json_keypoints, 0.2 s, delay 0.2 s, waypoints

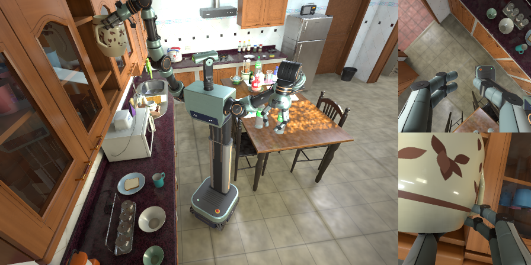R 418 -363 1123, 58 -73 -36, 68 68 -27, 2, tips 0 -9 144, 12 16 146, -12 3 142. L 316 499 741, 20 -4 -98, -11 -99 2, 27, tips 0 24 144, 12 -20 145, -12 -20 145. Camera 1044 650 1256, -63 -48 -61, -57 82 -6
{"right": {"points": [347.7, -275.5, 1165.3, 410.3, -370.5, 1125.6, 425.1, -355.8, 1119.6], "thumb": [0.0, -9.4, 144.4], "index": [11.5, 16.3, 146.3], "middle": [-11.5, 2.6, 141.5]}, "left": {"points": [291.5, 503.6, 858.0, 313.5, 475.1, 741.1, 318.6, 522.2, 740.2], "thumb": [0.0, 24.2, 144.1], "index": [11.5, -20.3, 145.3], "middle": [-11.5, -20.3, 145.3]}}

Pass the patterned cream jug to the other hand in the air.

{"right": {"points": [378.6, -213.8, 1157.0, 464.4, -287.4, 1115.5, 473.7, -270.7, 1109.7], "thumb": [0.0, 15.6, 129.4], "index": [11.5, -12.5, 132.3], "middle": [-11.5, -5.6, 137.4]}, "left": {"points": [295.3, 514.5, 828.4, 336.3, 467.8, 722.3, 351.4, 519.4, 719.1], "thumb": [0.0, 26.3, 144.9], "index": [11.5, -24.9, 146.2], "middle": [-11.5, -25.0, 146.2]}}
